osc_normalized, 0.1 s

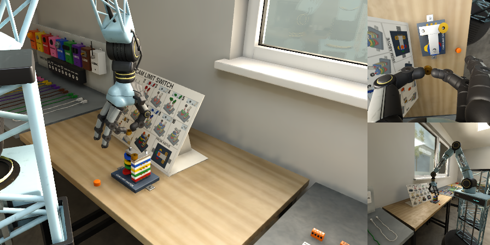R 326 -382 151, 0 0 -100, -23 97 -1, 13, tips 0 -21 158, 30 95 176, 0 15 160, -30 95 176. Camera -610 -166 636, 83 -37 -43, -39 -92 3

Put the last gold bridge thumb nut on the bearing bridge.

[-0.101, -0.039, -0.011, 0.000, 0.003, 0.191, 1.00, 0.000, 0.000, 0.000, 0.000, 0.000, 0.000, 0.000, 0.000, 0.000, 0.000, 0.000, 0.000]
